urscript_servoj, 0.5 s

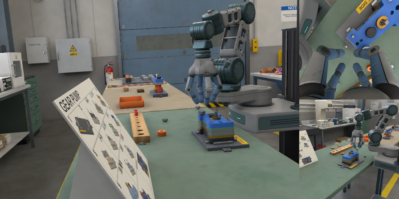R joints -22 -15 -35 147 0 68 37, 342 160 983, 0 0 -100, 100 0 0, 38, tips 0 -29 157, 29 0 157, 0 29 157, -28 0 157. Torso joints 570. Base. Camera 656 1271 1177, -9 -98 -16, -99 10 -6
servoj([-0.3796, -0.2704, -0.6057, 2.5575, -0.0022, 1.1851, 0.6478])
rq_move(194)
set_thumb([0.000, -0.029, 0.157])
set_index([0.029, 0.000, 0.157])
set_middle([0.000, 0.029, 0.157])
set_ring([-0.028, 0.000, 0.157])
set_torso([0.570])
set_base([0.000, 0.000, 0.0000])

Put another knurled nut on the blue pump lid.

servoj([0.0125, -0.9379, -0.5210, 2.5664, 0.0066, 1.0919, 0.5423])
rq_move(195)
set_thumb([0.000, -0.028, 0.157])
set_middle([0.000, 0.028, 0.158])
set_base([0.000, 0.000, 0.0002])
